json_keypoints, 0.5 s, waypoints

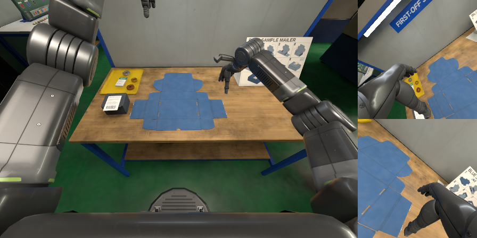R 617 -236 1015, -11 0 -99, 99 0 -11, 96, tips 15 -12 123, 21 106 124, 4 106 125, -13 107 122, -28 104 102. L 598 93 1328, 0 0 -100, -100 0 0, 96, tips 15 12 123, 21 -106 124, 4 -106 125, -13 -107 122, -28 -104 102. Base. Head 0 52. Camera 75 -2 1427, 61 0 -79, 0 -100 0
{"right": {"points": [630.1, -235.4, 1134.5, 559.7, -235.7, 1021.3, 675.0, -235.6, 1009.0], "thumb": [14.9, -12.0, 123.1], "index": [21.1, 105.6, 124.2], "middle": [3.9, 106.3, 125.3], "ring": [-12.5, 106.7, 121.6], "little": [-28.2, 104.4, 102.2]}, "left": {"points": [598.0, 92.2, 1448.5, 539.8, 92.5, 1328.6, 655.8, 92.6, 1328.4], "thumb": [15.1, 12.0, 123.1], "index": [21.1, -105.7, 124.2], "middle": [4.0, -106.2, 125.3], "ring": [-12.5, -106.9, 121.5], "little": [-28.1, -104.4, 102.2]}, "base": [0.0, 0.0, 0.000], "head": [-0.001, 0.900]}

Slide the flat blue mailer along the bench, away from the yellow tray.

{"right": {"points": [643.9, -235.0, 1099.4, 573.5, -235.3, 986.3, 688.8, -235.3, 973.9]}, "left": {"points": [626.9, 156.9, 1267.0, 562.9, 157.1, 1150.1, 678.8, 157.4, 1144.2]}, "base": [0.0, 0.2, 0.000]}
